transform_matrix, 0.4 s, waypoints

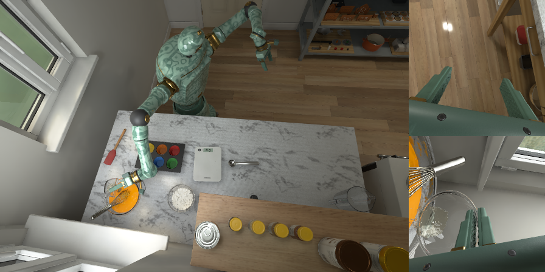R 266 -854 1039, -43 -90 1, 33 -15 93, 6. L 516 302 1048, 48 6 -87, 16 -99 1, 78. Base. Camera 808 -625 2055, -30 27 -92, 80 60 -8
right matrix: 0.840 0.332 -0.430 0.266 -0.402 -0.151 -0.903 -0.854 -0.365 0.931 0.006 1.039; gripper: 0.006
left matrix: 0.861 0.156 0.485 0.516 0.143 -0.988 0.063 0.302 0.489 0.015 -0.872 1.048; gripper: 0.078
base: 0.000 0.000 0.000

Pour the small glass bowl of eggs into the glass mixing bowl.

right matrix: 0.820 0.413 -0.397 0.274 -0.397 -0.089 -0.913 -0.848 -0.413 0.906 0.091 1.037; gripper: 0.001
left matrix: 0.861 0.155 0.484 0.516 0.143 -0.988 0.062 0.303 0.488 0.016 -0.873 1.048
